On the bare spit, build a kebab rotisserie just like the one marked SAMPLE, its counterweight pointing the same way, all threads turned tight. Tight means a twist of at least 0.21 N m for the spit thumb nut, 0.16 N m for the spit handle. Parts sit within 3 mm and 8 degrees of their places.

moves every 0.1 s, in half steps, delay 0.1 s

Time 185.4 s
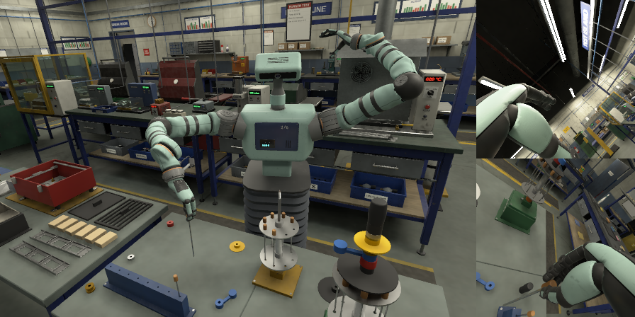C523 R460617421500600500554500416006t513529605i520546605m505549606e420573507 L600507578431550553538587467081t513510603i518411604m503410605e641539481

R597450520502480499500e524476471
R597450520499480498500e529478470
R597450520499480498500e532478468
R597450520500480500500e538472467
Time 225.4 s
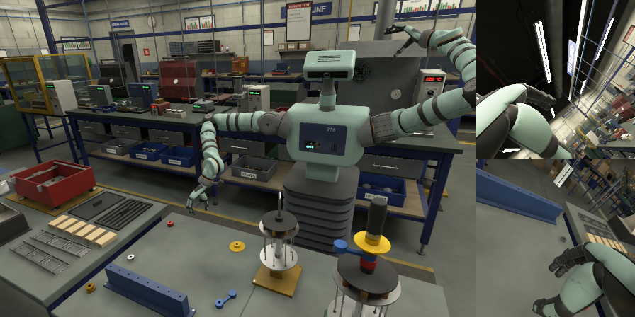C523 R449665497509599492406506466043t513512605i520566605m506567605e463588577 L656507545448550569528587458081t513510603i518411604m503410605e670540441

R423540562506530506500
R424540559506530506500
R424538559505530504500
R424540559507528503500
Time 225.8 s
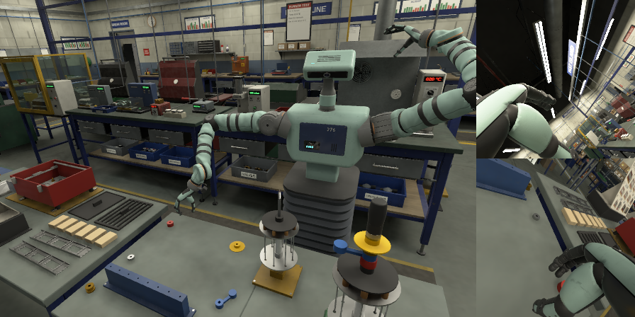C523 R431674511505600494401504489043t513512605i520567605m506567605e464591579 L656507545448550569528587458081t513510603i518411604m503410605e670540441

R424540559508528505500
R427538557506528506500
R441532549505524504500
R457522534504518502500
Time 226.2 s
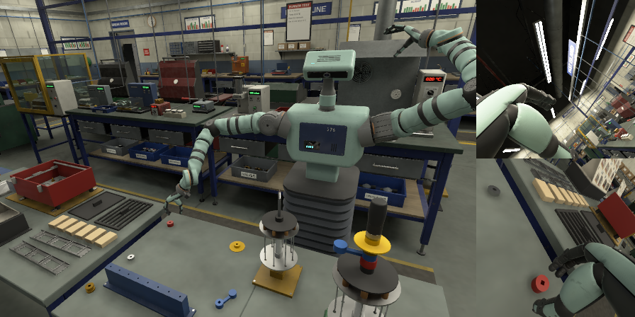C523 R414684524502600498401502510043t513511605i520567605m506567605e464598578 L656507545448550569528587458081t513510603i518411604m503410605e670540441

R477510516502510503500
hold
hold
hold
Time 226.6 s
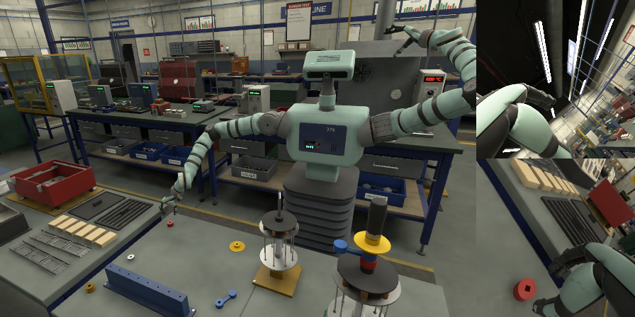C523 R408687529500600500402500519043t513512605i520567605m506567605e465602577 L655507545448550569528586458081t513510603i518411604m503410605e670540441

hold
hold
R503496498
hold
hold
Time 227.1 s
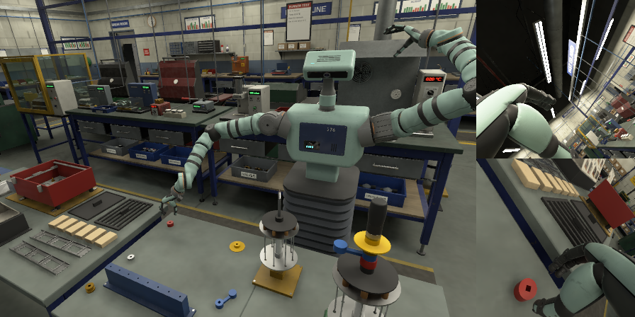C523 R408687528500600500402500519043t513512605i520567605m506567605e465602576 L656507545448550569528587458081t513510603i518411604m503410605e670540441

R503496501
hold
R503498501
R500516496
R496538493
R496544493
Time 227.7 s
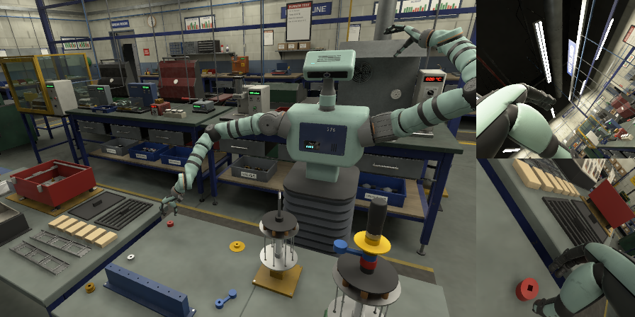C523 R408689528500600500402500519043t513511605i520567605m506567605e465604576 L656507545448550569528587458081t513510603i518411604m503410605e670540441

R496538493t500503500i500497500m500498500
R499532498t500506500i500495500m500495500
R502526499i500494500
R503512501t500505500i500494500m500495500
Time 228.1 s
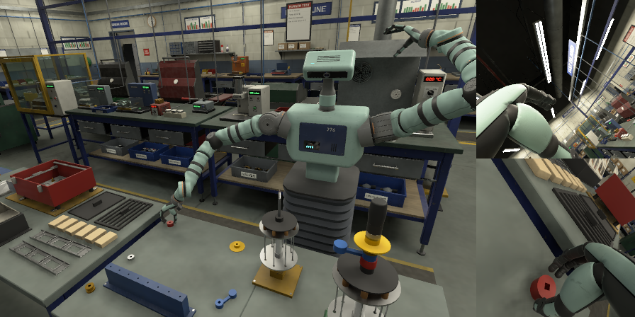C523 R407698526501600500402501519038t513514605i520564606m506565605e466612572 L655507545448550569528587458081t513510603i518411604m503410605e670540441

R503502501t500505500i500494500m500495500
Rt500504500i500494500m500495500
Rt500505500i500494500m500495500
Rt500504499i499498499m500498499
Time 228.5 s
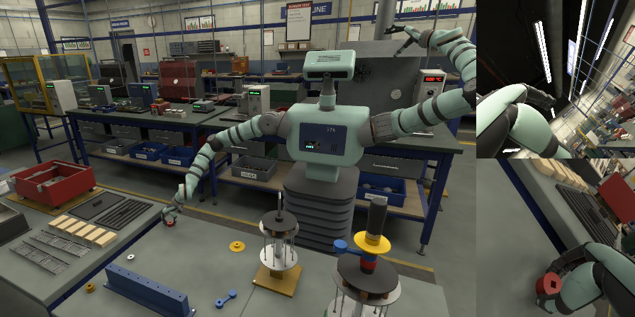C523 R407701526500600500402500519027t513519605i521558606m506560606e467614571 L656507545448550569528587458081t513510603i518411604m503410605e670540441

Rt501512497i499495498m499496498
Rt502520494i498492497m499492497
Rt502521494i499490497m499491497
Ri498489497m500490497
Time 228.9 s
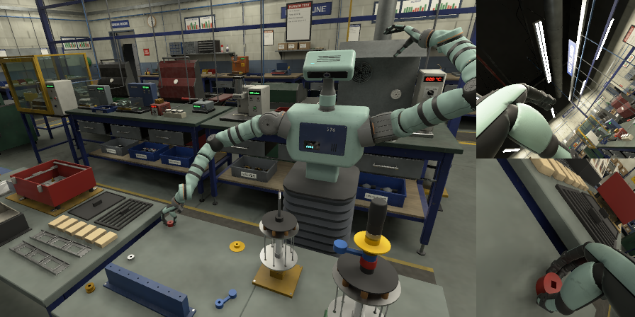C523 R407701526500600500402500519024t513520604i520557605m505559605e467614571 L656507545448550569528587458081t513510603i518411604m503410605e670540441

hold
hold
Ri499489497
hold
R501494502500502500500
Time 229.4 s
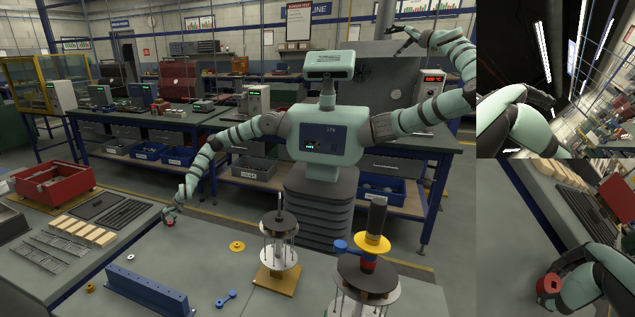C523 R407701526500600500402500519024t513520604i520556605m505558605e467614571 L656507545448550569528587458081t513510603i518411604m503410605e670540441

hold
R501496502
hold
hold
R503470501
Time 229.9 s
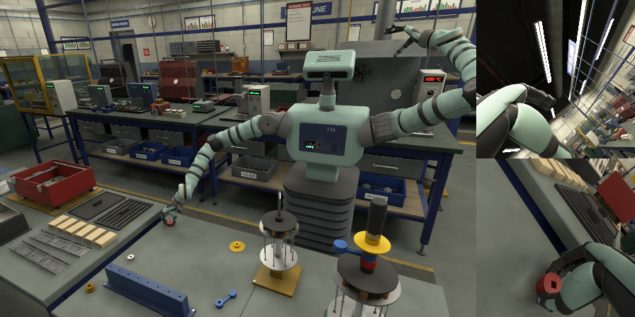C523 R407701527500600500402500520024t513520604i520556605m506558605e467614571 L656507545448550569528587458081t513510603i518411604m503410605e670540441

R505446497500498500500e489454516
R524434485500488500500
R543430471500476500500
R557432462500470500500
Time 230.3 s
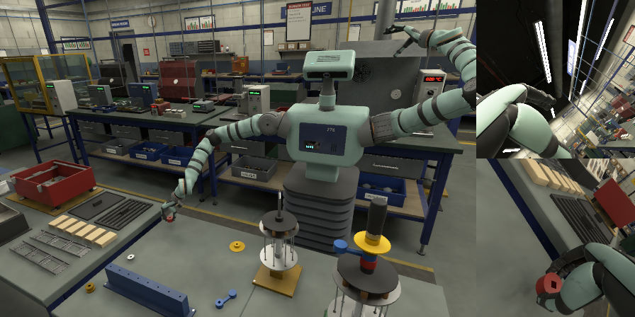C523 R409692525500600499401500516024t513520604i520556605m506558605e465606574 L655507545448550569528587458081t513510603i518411604m503410605e670540441

R567438456500466500500
R570442454501462497500
R569442452501462497500
R569442452499462498500
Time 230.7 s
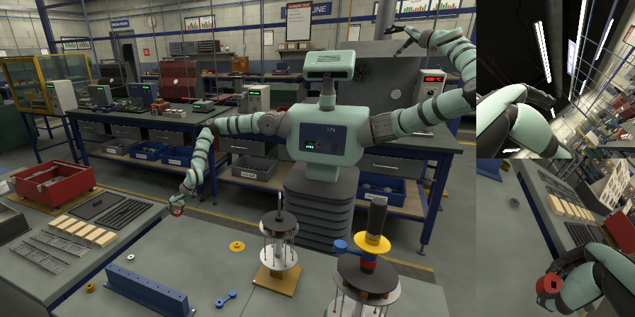C523 R422678516499600500400499490024t513520604i520556605m506558605e464594578 L656507545448550569528587458081t513510603i518411604m503410605e670540441

R571442451499462498500
R569442452499464498500
R569440452499464498500
R571440451502462499500
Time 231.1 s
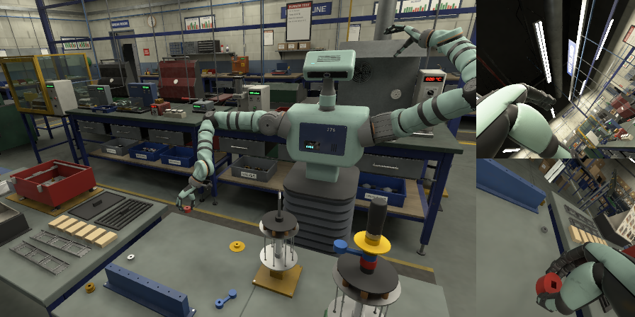C523 R437666505500600499407499464024t513520604i520556605m506558605e464585579 L656507545448550569528587458081t513510603i518411604m503410605e670540441

R571442451502462499500
R569442452499462498500
R569442452499462498500
R571442451499462498500
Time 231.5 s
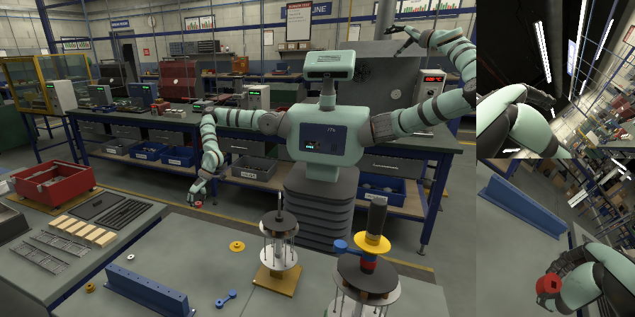C523 R452654495500600500421500439024t513520604i520556605m506558605e463580577 L656507545448550569528587458081t513510603i518411604m503410605e670540441

R571442451499462498500
R569440452499462498500
R569440452500462500500
R569442452500462500500
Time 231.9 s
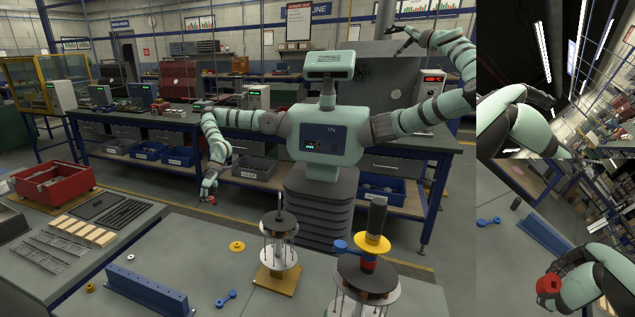C523 R468642484500600500441500419024t513520604i520556605m506558605e462580573 L656507545448550569528587458081t513510603i518411604m503410605e670540441

R569442452499462498500
R569442452499462498500
R569442452499464498500
R569442452500464500500
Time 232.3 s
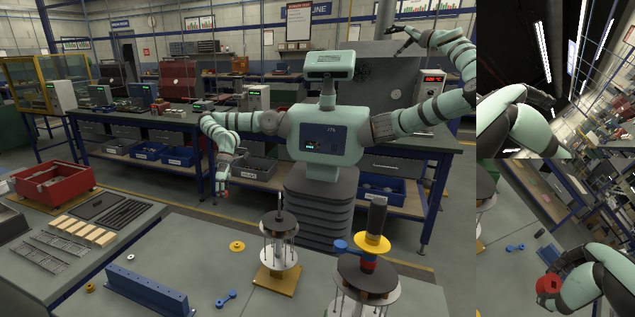C523 R483630474500600500466500406024t513520604i520556605m506558605e460584564 L656507545448550569528587458081t513510603i518411604m503410605e670540441

R569442452500464500500
R568442453499464498500
R569442455499462498500
R569442455499462498500t501521493
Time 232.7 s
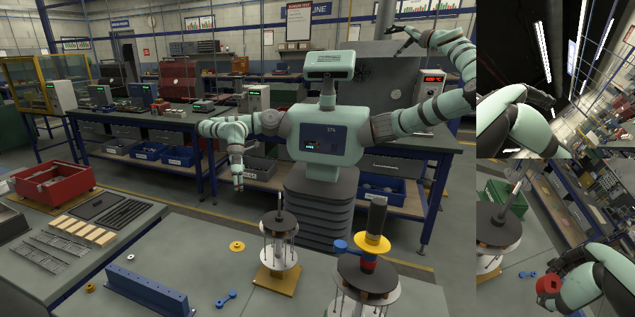C523 R498618463500600500493500400024t513520604i520556605m506558605e459587547 L656507545448550569528587458081t513510603i518411604m503410605e670540441

R569442455499464498500
R569442455500464500500
R569442455500464500500
R569442455497464499500
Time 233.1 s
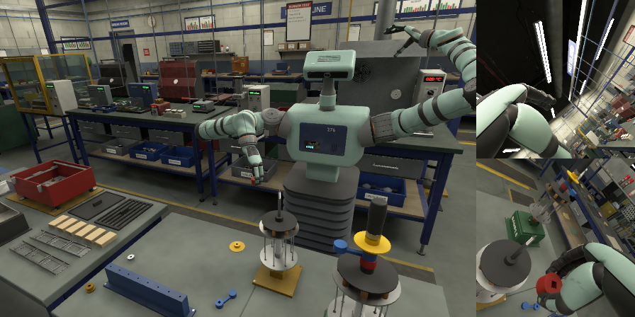C523 R513606453500600501522501402024t512521604i520556605m506558605e462585528 L656507545448550569528587458081t513510603i518411604m503410605e670540442

R567448456497464499500
R553476465499464498500
R539506476499464498500
R520530490499470498500e513546480
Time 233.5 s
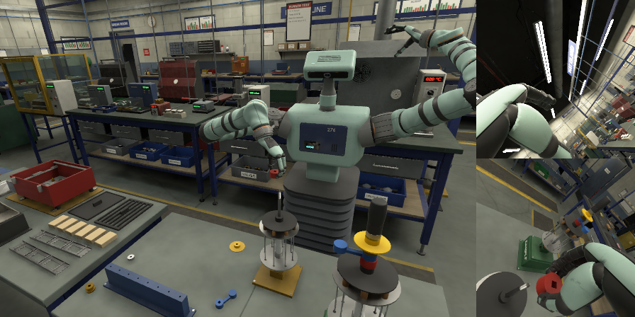C523 R527596443500600501548501412024t512521604i520556605m506558605e469582511 L656507545448550569528587458081t513510603i518411604m503410605e670539442

R504542500497478499500
R498528504
hold
R499498503500500500500
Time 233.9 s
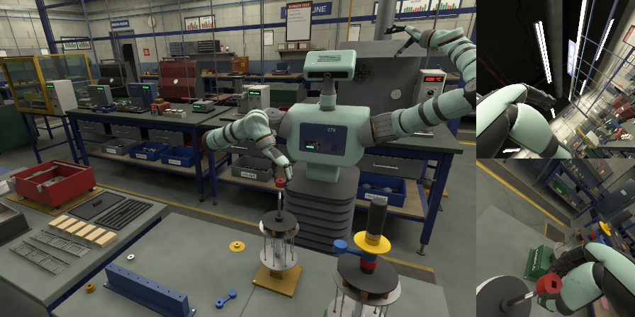C523 R529604441500600500562500422024t512521604i520556605m506558605e471590509 L656507545448550569528587458081t513510603i518411604m503410605e670539442

hold
R501500502
R499508503500504500500t503520494m499490496
R497518507500506500500
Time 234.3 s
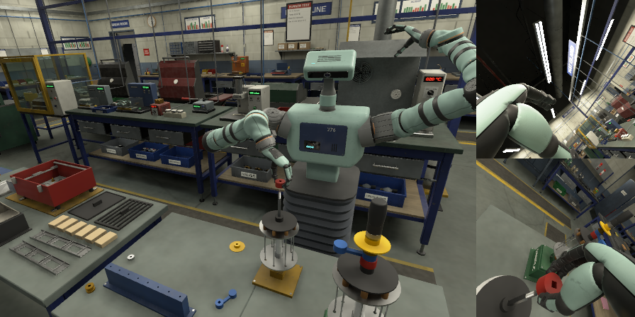C523 R529604441500600500562500422024t512521604i520556605m506558605e471590509 L656507545448550569528587458081t513510603i518411604m503410605e670539442

R497524507
R498526504500502500500
R499526503
R502524503
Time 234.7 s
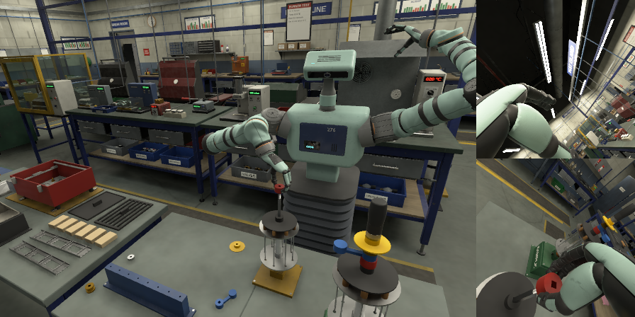C523 R529609441500600500560500420024t513521604i520556605m505558605e470594510 L656507545448550569528587458081t513510603i518411604m503410605e670539442

R502526503
R499524503
R499520503
R499514503
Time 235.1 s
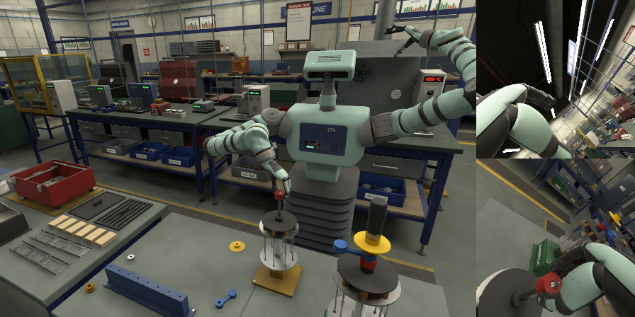C523 R529616441500600500560500420024t513521604i520556605m505558605e470598512 L656507545448550569528587458081t513510603i518411604m503410605e670539442

hold
hold
hold
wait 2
R499498506t501520494
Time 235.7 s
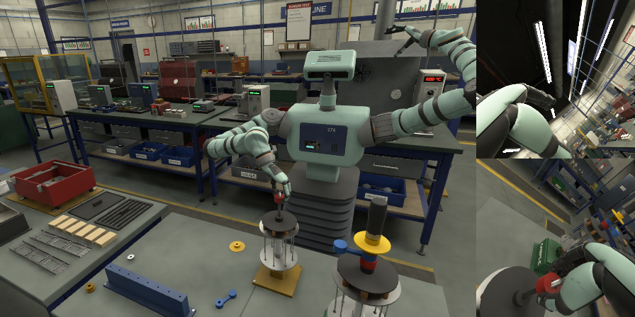C523 R529618441500600500560500420024t513521604i520556605m505558605e470599512 L656507545448550569528587458081t513510603i518411604m503410605e670539442

hold
hold
R498498504
hold
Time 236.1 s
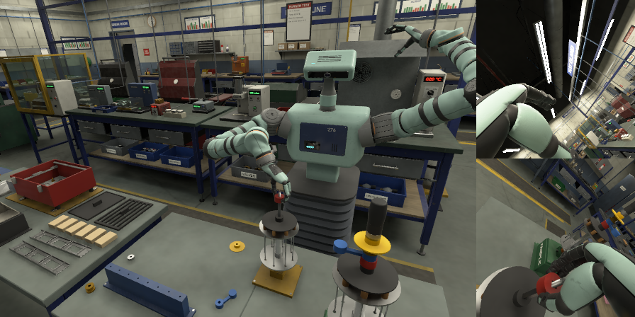C523 R529618442500600500560500420024t512521604i520556605m505558605e470599512 L656507545448550569528587458081t513510603i518411604m503410605e670539442

R498500504
R498506504502500499500
R498514504504500495500
R497520502510500486500
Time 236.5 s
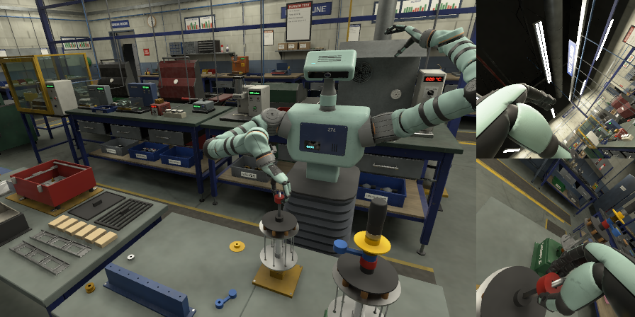C523 R529619442501600501560500420024t512521604i520556605m505559605e470600512 L656507545447550569528587458081t513510603i518411604m503410605e670539442

R494522501514500477500e508530502
R494526501519500474500
R494530501517500475500
R497538502511500484500
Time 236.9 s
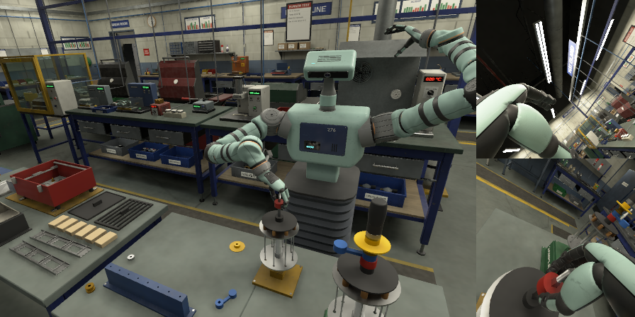C523 R529624441515598512560500420024t511521604i520556605m505559605e472605513 L656507545448550569528587458081t513510603i518411604m503410605e670539442

R498546504
R498536504
R498520504
R498508504
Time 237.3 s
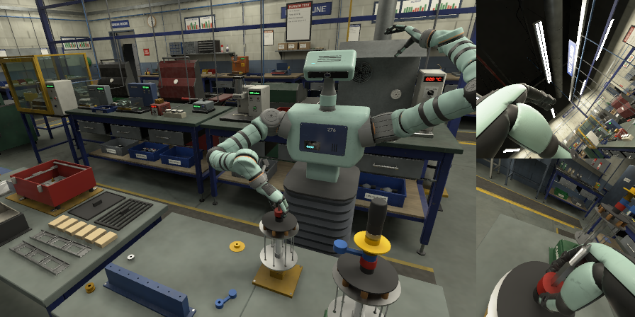C523 R529632441522596516560500420024t511521604i521556605m505559605e473611515 L656507545448550569528587458081t513510603i518411604m503410605e670539442

hold
hold
Rt502510498i499494499m500494499
R498498504t500499500i500499500m500499500
Ri500501500m500501500
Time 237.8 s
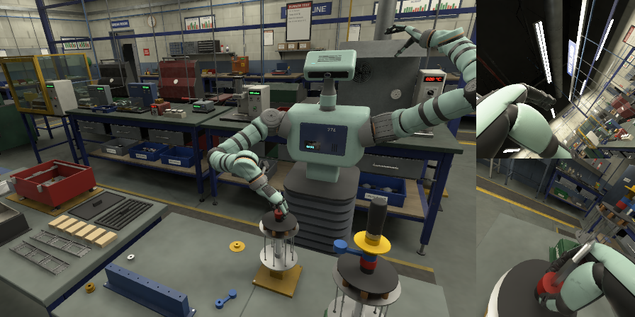C523 R529633441522596516560500420024t511521604i521557606m505559605e473611515 L656507545448550569528587458081t513510603i518411604m503410605e670539442

Rt500499500i500501500m500501500
Rt500498500i500502500m500502500
Rt500497500i500502500m500502500
Rt500492500i499510499m500508500
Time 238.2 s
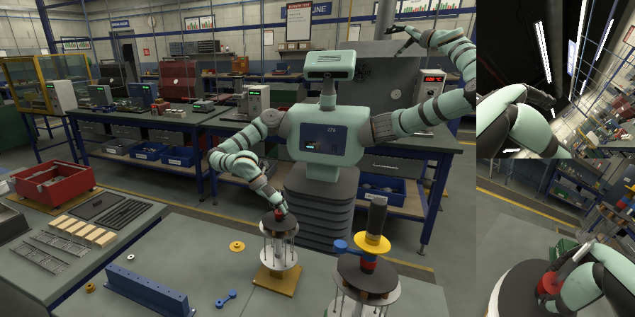C523 R529633441522596516560500420028t511519604i521559606m505562605e473611515 L656507545448550569528587458081t513510603i518411604m503410605e670539442

Rt501493500i499508499
Rm500504500
Ri500501500m500499500
hold
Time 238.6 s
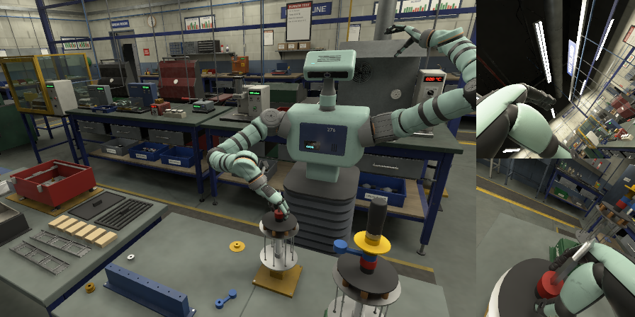C523 R528633442522596516560500420043t512511604i520567605m505568605e473611515 L656507545448550569528587458081t513510603i518411604m503410605e670539442

Rm500499500
R497488499
R492468495
R476458484500502500500
R452458468500504500500
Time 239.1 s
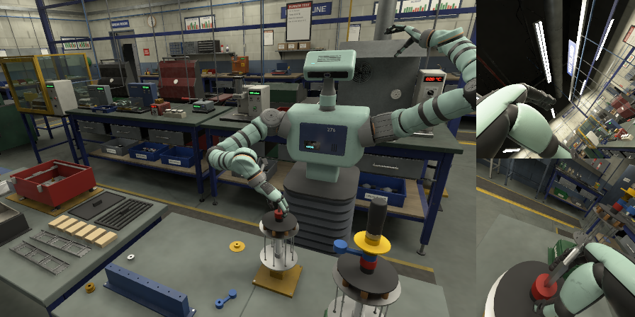C523 R527629440522596516560500420043t512511604i520567605m505567605e473609514 L656507545448550569528587458081t513510603i518411604m503410605e670539442

R447474464501512502500t500502500i500499500m500499500
R459494476502526503500t501509499i499496500m500496499
R471508487502534503500t501503500i500499500m500498500
R477514493501536506500t501510499i500495499m500495499
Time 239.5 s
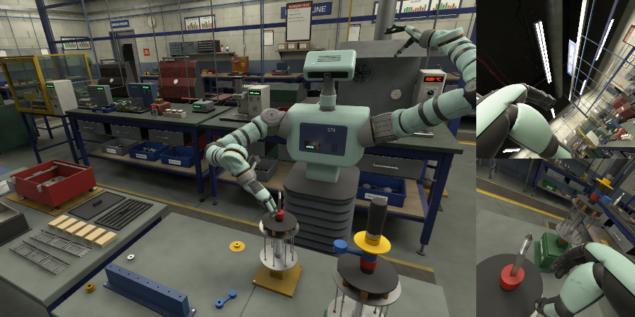C523 R517626433523596515548502412036t513516604i520565605m505565605e472604512 L656507545448550569528587458081t513510603i518411604m503410605e670539442

R477514493501538506500t500497500i501500500m500501500
R476512491503538505500i500501500e496504509
R478514490503538505500t499495501
R478514490501536506500
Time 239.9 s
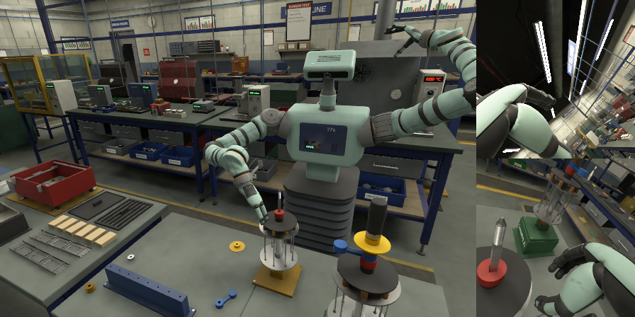C523 R512629431523597511521506402037t513515604i520565605m505565605e470604515 L656507545448550569528587458081t513510603i518411604m503410605e670539442

R479514492501536506500
R479512492503538505500
R477512493503538505500
R476512491501536506500
